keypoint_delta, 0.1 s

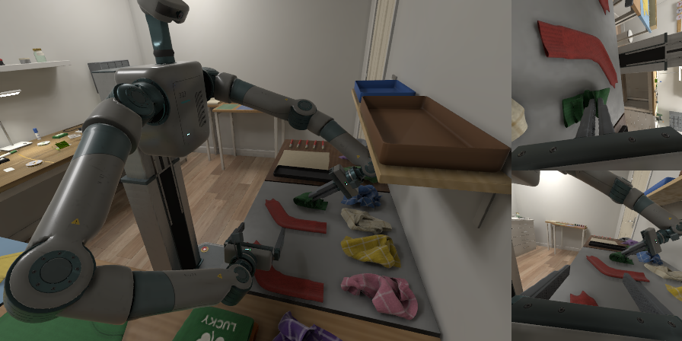R -9 545 623, 27 21 94, 96 0 -27, 127. L 207 572 845, -74 62 25, -59 -79 19, 7. Camera 1377, -2 46 89, 100 5 0

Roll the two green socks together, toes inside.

R500500500 L502500500497497500503504498
